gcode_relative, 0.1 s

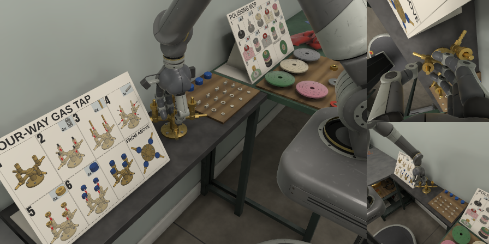R 544 26 115, 0 0 -100, 89 -45 0, 25, tips 0 -24 176, 30 19 177, 0 24 178, -30 18 177. Base. Camera 8 666 727, 49 -62 -61, -79 -62 0

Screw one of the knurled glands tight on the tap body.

G91 G1 X-0.4 Y-0.2 Z0.3 A0.2 B-0.2 C-6.7 S10.0
